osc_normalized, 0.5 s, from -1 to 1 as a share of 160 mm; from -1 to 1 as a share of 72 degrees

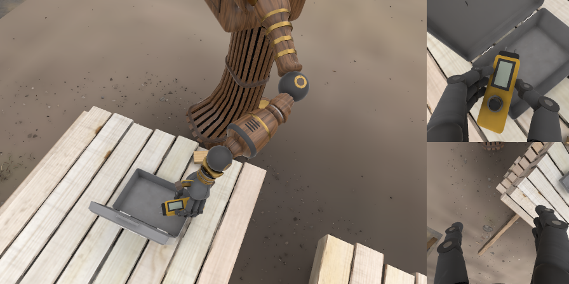R 666 22 1346, 0 0 -100, 0 100 0, 126, tips 0 -75 145, 23 74 147, 0 74 147, -23 74 147. L 535 725 907, 55 13 -83, 3 -99 -14, 44, tips 0 38 145, 23 -16 145, 0 -23 147, -23 -26 146. Camera 653 1059 1853, -28 -47 -84, -92 39 9

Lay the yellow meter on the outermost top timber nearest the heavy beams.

[0.007, -0.013, 0.000, 0.000, 0.000, -0.004, -1.00, 0.000, 0.000, 0.000, 0.000, 0.000, 0.000, 0.000, 0.000, 0.000, 0.000, 0.000, 0.000, -0.263, 0.238, -0.027, -0.003, 0.000, 0.269, 0.55, 0.000, -0.011, 0.000, 0.000, 0.000, 0.000, 0.000, 0.000, 0.000, 0.000, 0.000, 0.000]
